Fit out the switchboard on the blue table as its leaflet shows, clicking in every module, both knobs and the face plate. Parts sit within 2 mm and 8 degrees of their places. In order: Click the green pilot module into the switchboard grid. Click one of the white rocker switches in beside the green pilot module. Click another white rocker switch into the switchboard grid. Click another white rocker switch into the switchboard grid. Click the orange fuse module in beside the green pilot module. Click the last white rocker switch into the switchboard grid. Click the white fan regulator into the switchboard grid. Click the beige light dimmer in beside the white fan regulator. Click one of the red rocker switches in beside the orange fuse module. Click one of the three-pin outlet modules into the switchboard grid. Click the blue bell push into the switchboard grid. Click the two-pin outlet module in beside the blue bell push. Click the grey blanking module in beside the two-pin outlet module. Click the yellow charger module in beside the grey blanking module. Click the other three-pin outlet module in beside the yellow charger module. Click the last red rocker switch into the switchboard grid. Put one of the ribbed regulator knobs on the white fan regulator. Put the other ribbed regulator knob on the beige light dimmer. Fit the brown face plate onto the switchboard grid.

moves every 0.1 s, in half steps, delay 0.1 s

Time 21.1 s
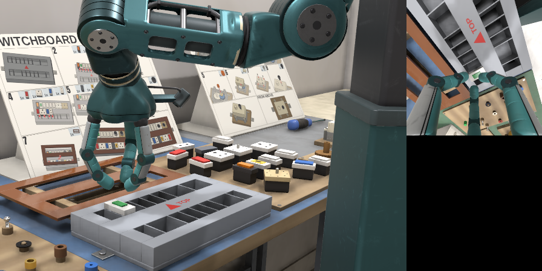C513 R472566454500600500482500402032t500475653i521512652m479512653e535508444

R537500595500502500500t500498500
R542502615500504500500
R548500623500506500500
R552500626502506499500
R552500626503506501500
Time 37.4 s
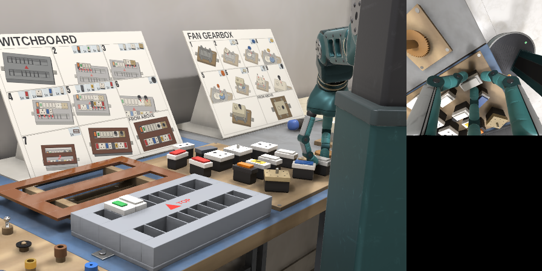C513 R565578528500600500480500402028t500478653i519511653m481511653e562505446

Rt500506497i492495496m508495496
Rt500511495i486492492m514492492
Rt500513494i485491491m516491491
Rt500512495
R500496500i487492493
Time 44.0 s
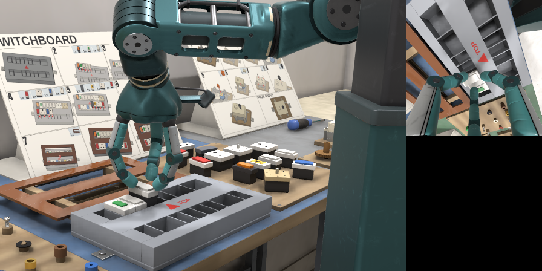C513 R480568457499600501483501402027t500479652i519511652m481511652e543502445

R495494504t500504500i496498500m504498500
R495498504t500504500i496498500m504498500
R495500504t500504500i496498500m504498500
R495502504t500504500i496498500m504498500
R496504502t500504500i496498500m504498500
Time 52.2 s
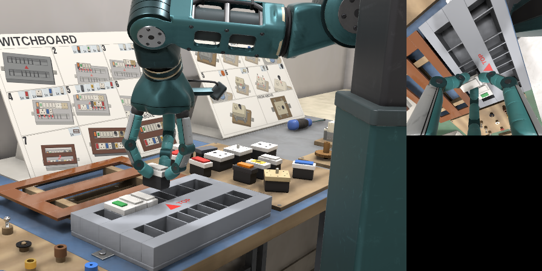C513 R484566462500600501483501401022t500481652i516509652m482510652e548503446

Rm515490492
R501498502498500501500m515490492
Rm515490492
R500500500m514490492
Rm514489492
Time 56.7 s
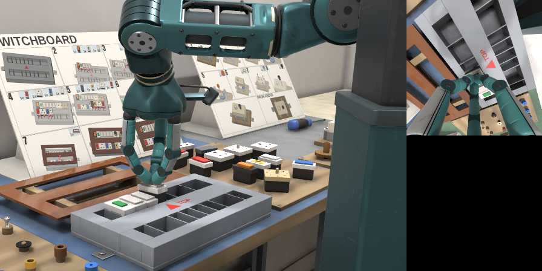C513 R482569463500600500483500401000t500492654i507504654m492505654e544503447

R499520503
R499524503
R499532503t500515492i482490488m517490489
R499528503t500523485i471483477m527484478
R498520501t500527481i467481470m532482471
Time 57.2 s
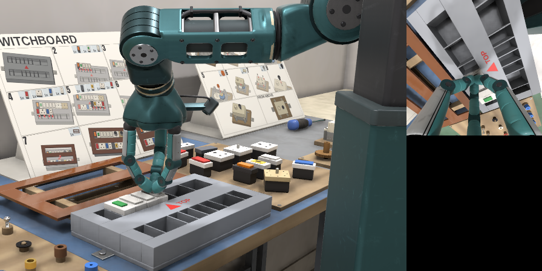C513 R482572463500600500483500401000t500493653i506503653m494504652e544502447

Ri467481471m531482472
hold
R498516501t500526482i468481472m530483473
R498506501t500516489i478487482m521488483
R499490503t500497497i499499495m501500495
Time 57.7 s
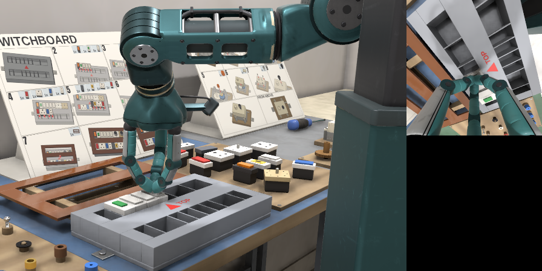C513 R482572463500600500483500401000t500494652i505503652m494503652e544503447

R501470506500502500500t500483500i514508500m486508500
R509454514500508500500t500482501i516509501m485509501
R529466533500520500500
R546486554500530500500
R561500577500544500500
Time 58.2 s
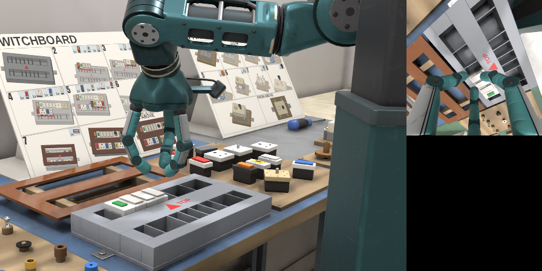C513 R486566468500600500474500404031t500476652i520512652m480512652e546503447

R569502593500554500500
R576502599500560500500
R577500601502562499500
R580500601501564497500
R579502600501564497500
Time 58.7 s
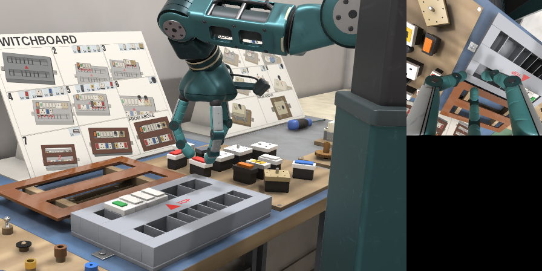C513 R504566492499600499431499428033t500475652i522512653m479512652e552504451

R571516592502558499500
R560530580504548498500
R543528557502534499500
R526518536501520497500
R512508516502510499500
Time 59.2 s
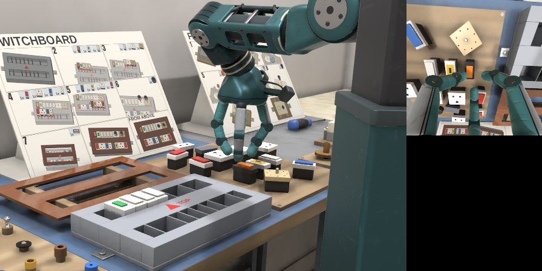C513 R520571512500600499407499463033t500475652i522512653m479512652e550503459

R504502505
hold
hold
hold
R501510502
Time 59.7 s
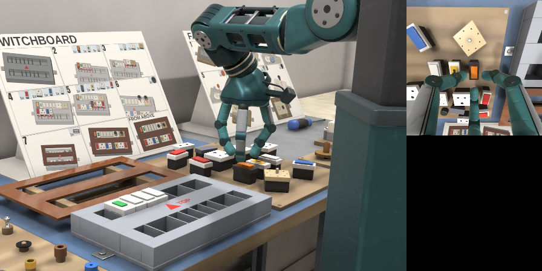C513 R521571512500600500406500465033t500475652i522512653m479512652e550503459

R503520501499502498500
R502528499
R500526500t500503500i497498500m502499500
R500520500t500505500i495497500m504498500
R500512500t500505500
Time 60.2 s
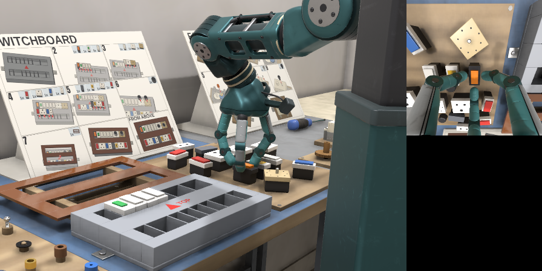C513 R521577512501600500406500466029t500477652i519511653m480511652e548502461

R500506500t500505500i496498500m504498500
Rt500503499i496498498m503498499
Rt500507497i490494495m508495496
Rt500511494i484491491m513493492
Rt500509496i488493494m509495495
Rt500508496
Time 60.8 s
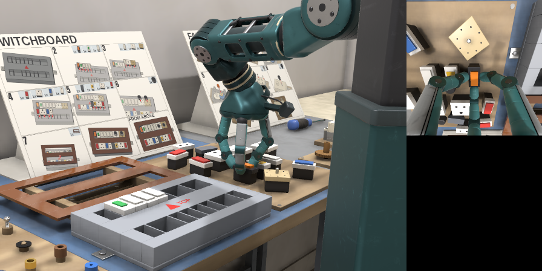C513 R521578512501600500406500466023t500480652i517510652m484509651e548502461

R500498500
R500488500
R500472500
R500450500
R499436498503502501500
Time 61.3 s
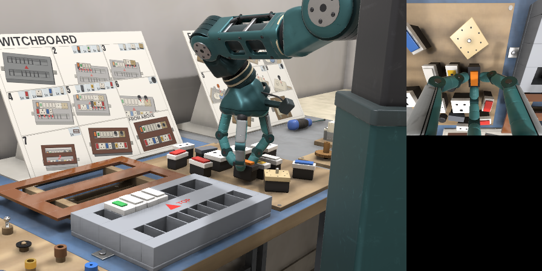C513 R521575512500600500406500466023t500480652i517510652m484509651e549502460

R491436491511512508500t500509496i488493494
R484448481519526516500t500510496i487492493m510494496
R475466466528542531500t500511495i485491492m511493495
R465478455533556546500t500512494i484490491m512493494
R459482447529564561500i484490491
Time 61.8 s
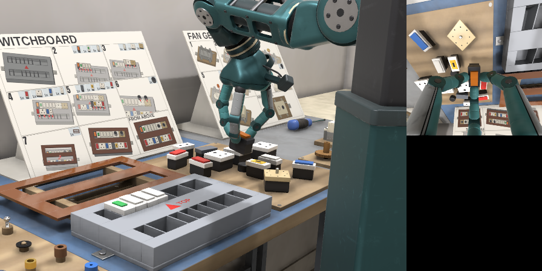C513 R517561509490599514402493482022t500480652i517510652m484509651e554504454

R455482444519566573500t500512495
R454486442506562581500
R453488443492556584500
R453490443475548583500
R452490441462542578500
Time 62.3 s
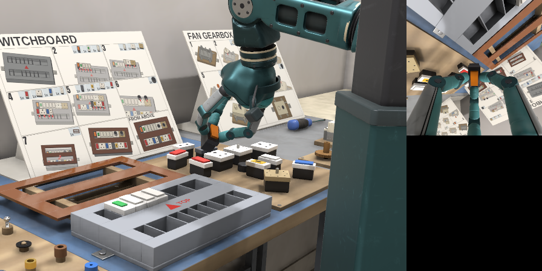C513 R505557496451576543428437529022t500480652i517510652m484509651e574503438

R452492441450540571500
R452494441441536562500i485490492
R452498441431534551500i485490492
R454500440424532541500i485490492
R454502440419534526500i485489491
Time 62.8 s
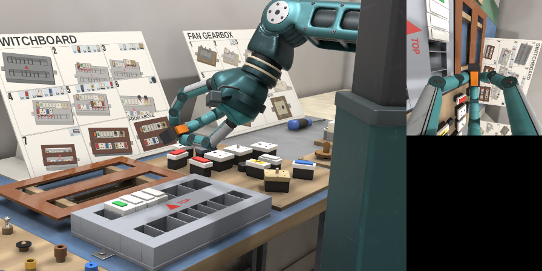C513 R492554480427558536487436576022t500480652i517510652m484509651e581501430

R454504440415536512500i485489491
R454508440414542497500i485489491
R456510441417548484500i485489491
R456512441424552470500i485489491
R459514442432556460500i485489491
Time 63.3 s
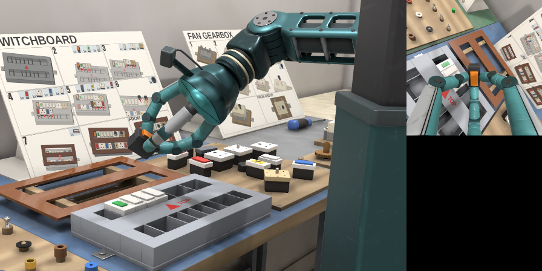C513 R480556463436576514530507595022t500480652i517510652m484509651e577503438

R461514446444560453500i485489491
R465514450457560452500i485489491
R467518454468560451500i485489491
R469530453476562450500i485489491
R470534457484558452500i485489491
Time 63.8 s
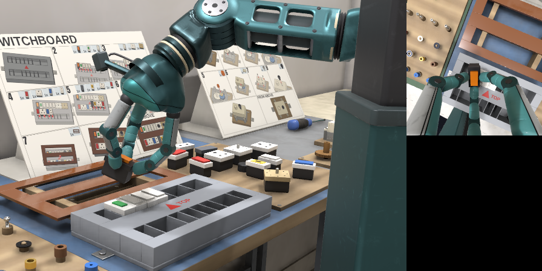C513 R472562449477597502579517559022t500480652i517510652m484509651e561505447

R480528467492544464500i485489491
R490518483499528479500i485489491
R498508492t500511495i487490493m510494495
Rt500508496i490491495m507496497
Ri490491494
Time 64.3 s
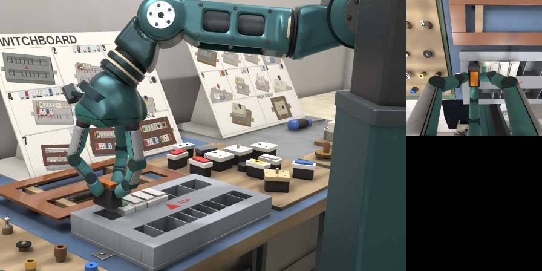C513 R469567444501600501594499534022t500480652i517510652m484509651e551504447

Ri490491494
Ri490491495m507496497
R498500501i490491495
Ri490491495
Ri490491494
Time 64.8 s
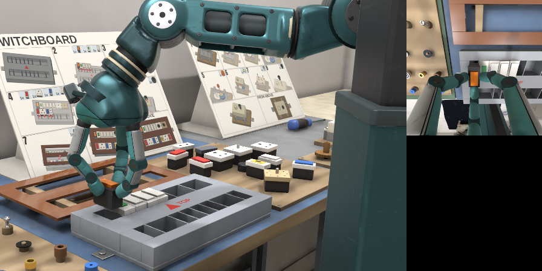C513 R469567444500600501594500534023t500480652i517510652m484509651e551504447

Ri490491494
Ri490491494
R500502500i490491494
R499506498501502497500i490491494
R501512497i490491494
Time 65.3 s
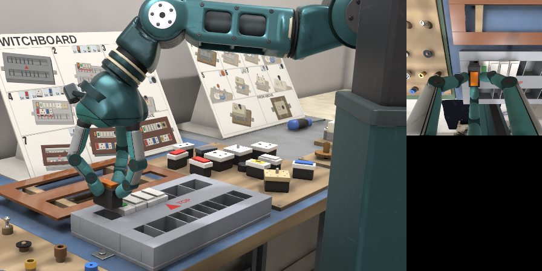C513 R469567444500600501594500534023t500480652i517510652m484509651e551504447

R501514497i490491494
R502516499i490491494
R500518500i490491494m506496497
R500516500i490491494
R500510500i490491494
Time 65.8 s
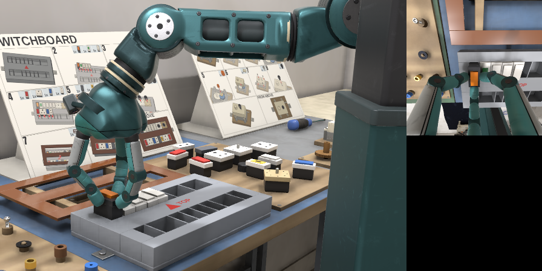C513 R469571443501600501594498534023t500480652i517510652m484509651e550504447

Ri490490494
Ri490490494
Ri490490494
Rt500505498i494494497m504498498
Rt500501500i499499500m501500500
Rt500499500i501500500m499500500
Rt500499500i501501500m499501500
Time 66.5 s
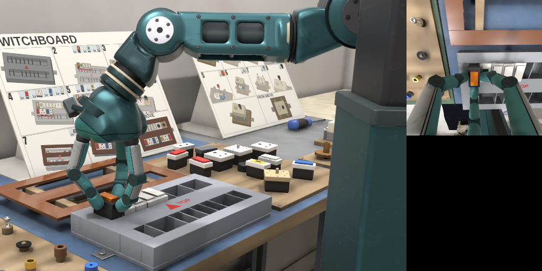C513 R469572443501600501594499534025t500479652i518510653m483510652e550504447

Rt500498500i501501500m498501500
Rt500498500i502501500m498501500
Rt500498500m498501500
Ri502501500m498501500
Rt500499500i502501500m498501500
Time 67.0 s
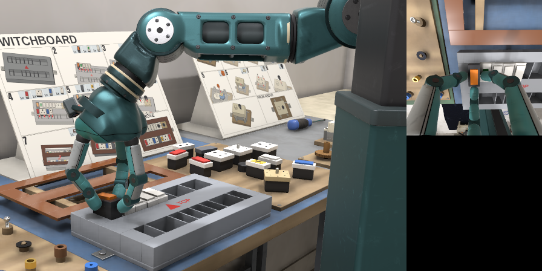C513 R469572443501600501594498534030t500476652i520512653m481511652e550504447

Rt500499500m498501501
R500494500
R500480500t500499500
R499472503t500504500i496498500m504498500
R499476503498500501500i495497500m505497500
R497486504t500504500m505497500
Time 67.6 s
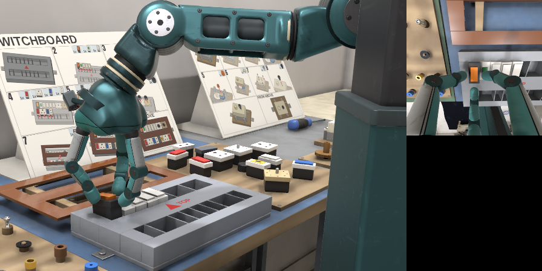C513 R469569443501600501594499534032t500476652i521512653m479512653e550504447

R495492504498500501500t500504501i495497500m505497500
R494496505t500504501i495497500m505497500
R495498504t500505500i495497500m505497500
R495500504t500506500i495497500m505497500
R495502504t500506500i495497500m505497500
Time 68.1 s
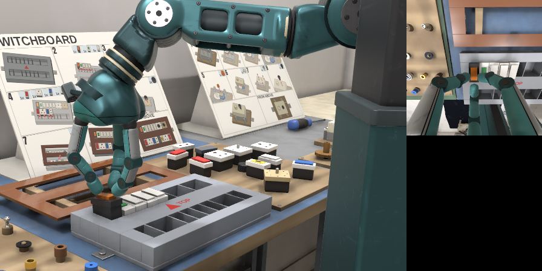C513 R468567444500600500594500534014t500484653i513508653m488507653e550504447

R496504502t500506500i495497500m505497500
R498504501t500506499i495497499m505497499
R500508500t500506499i495497499m505497499
R500512500t500502499i498499499m502499499
R500518500t500506497i492495495m508495495
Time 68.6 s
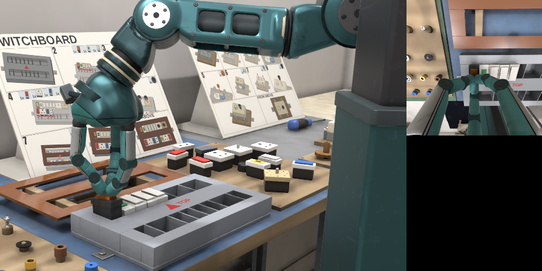C513 R467568445500600500594500534000t500491653i508504653m493504653e549504447

R500520500t500504498i494497497m506497497
R498522501
R498526501t500510495i486492492m514492492
R499530503t500520488i476486481m525486481
Rt500526482i469482472m532482472
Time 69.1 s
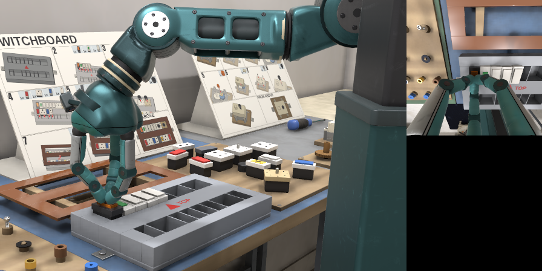C513 R467571445500600500594500534000t500492652i506504652m494504652e548503448

R501518502
Rt500524483i470483473
Rt500524484i470483474
R502512504t500522485i472484476m529483476
R501500502t500509493i485491488m515491488
R503484505t500491499i505503498m495503498
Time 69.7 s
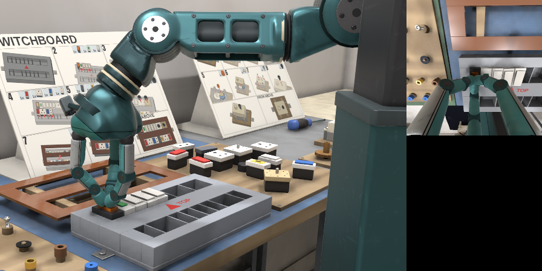C513 R467572445500600500594500534000t500493651i506503651m495503652e548503448

R507464510500498500500t500482501i516509501m484509501
R518458520
R538474537500494500500
R558492561500492500500m495503501
R573500583500492500500
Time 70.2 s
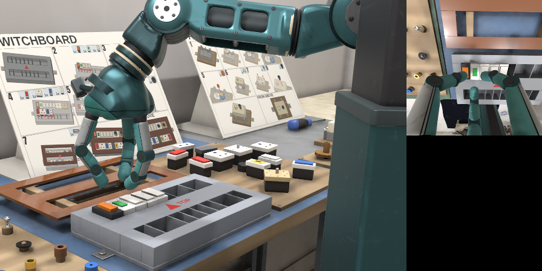C513 R474565453500600500593500537032t500475652i521512652m479512652e555504448

R583502595500492500500
R589502602
R589502602501498497500
R589500602501502497500
R591500601501504497500
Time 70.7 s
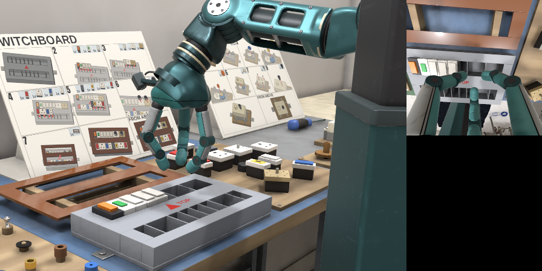C513 R496566478499600499592501540033t500475652i521512652m479512653e564504445

R590502603501506497500
R590502603501508497500
R590502605503508496500
R591500603503508496500
R590500605501506497500
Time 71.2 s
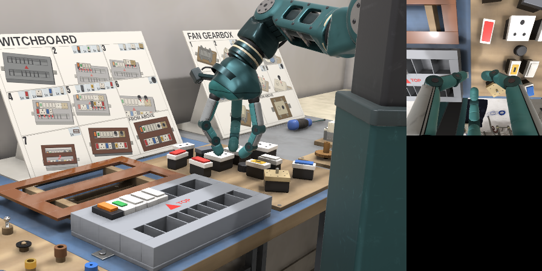C513 R517566501499600499594501535033t500475652i521512652m478512653e562505447

R586506601
R579522591
R565532575
R545526552501498497500
R525514530
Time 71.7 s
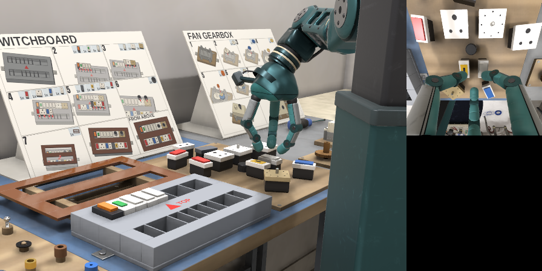C513 R538571524499600499594501533033t500475652i521512652m478512653e560502466

R512506512
hold
hold
hold
hold
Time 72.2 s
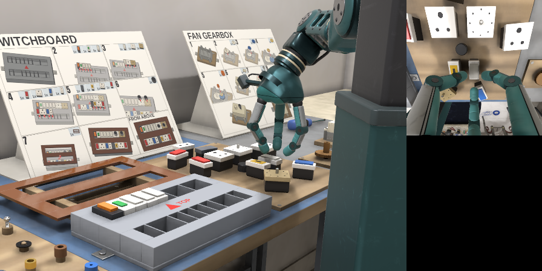C513 R539571526500600500594500534033t500475652i521512652m478512653e560502467

R496510502
R495518503
R496524502
R498524501t500502500i498499500m503498500
R500520500t500505500i496497500m505497500
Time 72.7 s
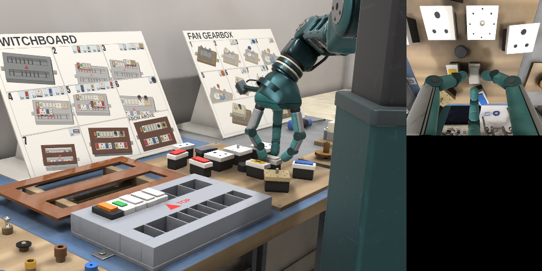C513 R538575526500600499594500534033t500475652i521512652m479512653e560502468

R500512500
R500506500t500504500i496498500m504498500
Rt500503498i494497497m506497497
Rt500508496i488493494m512493494
Rt500512494i484491491m516491491
hold
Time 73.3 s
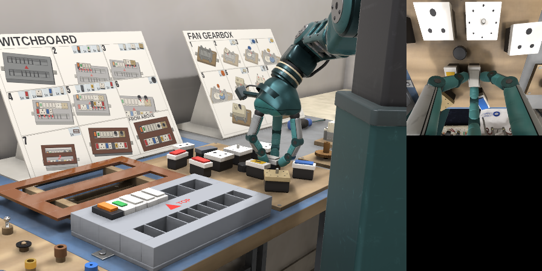C513 R538578526500600500594500534023t500480652i517510652m484509652e560501469

Rm513492492
R502498499
R502486499
R500470500
R498450501
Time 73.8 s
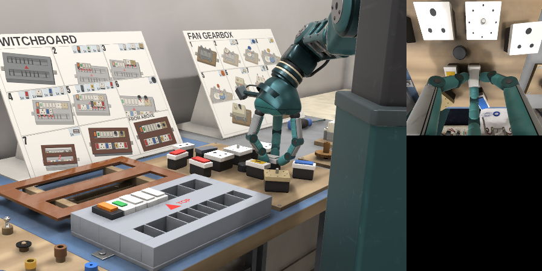C513 R539577526500600500594500534022t500480651i517510652m485509651e560502469

R496438495
R488442484500502500500
R475456470500504500500
R457476447500504500500
R439492429500504500500i486490492m512493494
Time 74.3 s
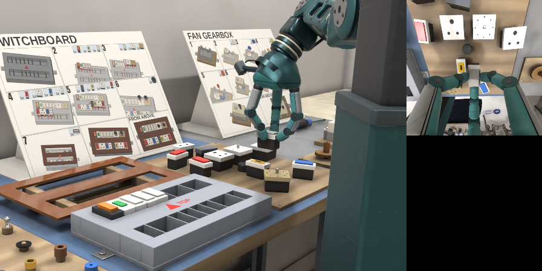C513 R536563523500600500595500532022t500480651i517510652m485509651e560503463

R428500415i486490492
R423500408i486490492m511493494
R424500406500498500500i486490492m512493494
R422502407i486490492
R422502407499496503500i486490492
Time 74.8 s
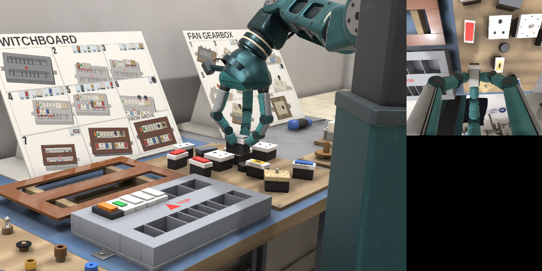C513 R518562502501600500595499531022t500480651i517510652m485509651e561505447

R422500407499494503500i486490492
R422500407i486490492m511493494
R423502408499496503500i486490492m511493494
R429512417499498503500i486489492m511493494
R439522427i486489492m511493494
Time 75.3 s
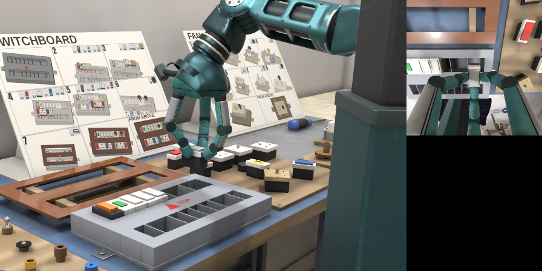C513 R498563478501600500594499535022t500480651i517510652m485509651e566504444

R455522448i487489492m511493494
R472516469i487489492m511493494
R485508487i487489492m511493494
Ri487489492m511493494
Ri487489492m511492494
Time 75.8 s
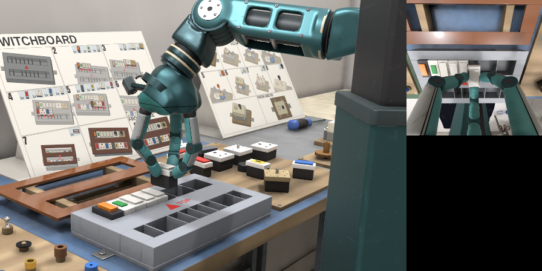C513 R488567466501600500594499535022t500480651i517510652m485509651e564504446

Ri487489492m511492494
Ri487489492m511492494
Ri487489492m511492494
Ri487488492m511492494
Ri487488492m511492494
Ri487488492m511492495
Ri487488492m511492495
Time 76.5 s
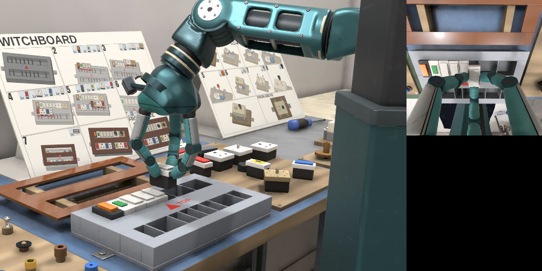C513 R488567466500600500594500535022t500480651i517510652m485509651e564504446

R502502499500502500500i487488492m511492494
R502506499502502504500i487488492m511492494
R503512496502504508500i487488492m511492494
R503516496i487488492m511492494
R504518498i487488492m511492494
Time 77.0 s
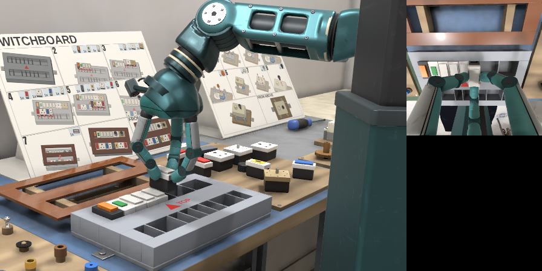C513 R488569466497600501594503533022t500480651i517510652m485509652e567504445

R500518500i487488492m510492494
R500518500i487488492m510492494
R498510501i487488492m510492494
Rt500512495i487487492m510492494
Ri487487492m510492494
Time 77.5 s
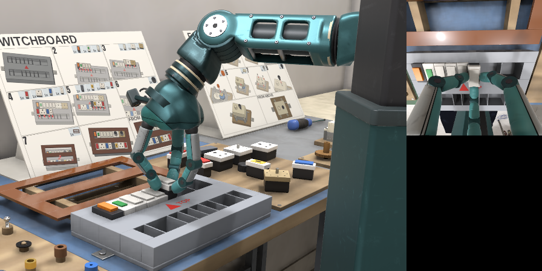C513 R488572466497600501594503533022t500480652i517510652m485509652e566504445

Ri487487491m510492494
Rt500509496i490491494m508494496
Rt500503499i497497499m503498499
Rt500499500i501500500m499500500
Rt500499500
Rt500498500i501501500m499501500
Rt500498500i502501500m498501500
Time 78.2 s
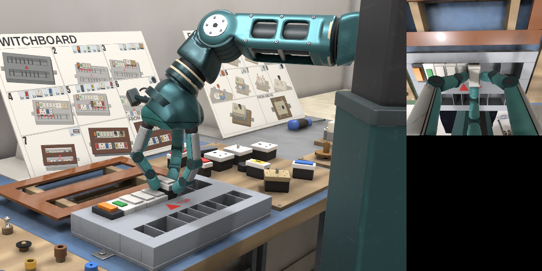C513 R488572466497600501594503533027t500478652i519511652m483510652e566504445

Rt500497500m497501500
Rt500499500
Rt500499500i501501500m497502500
Rt500499500m497502500
R500498500i501501500
R500486500
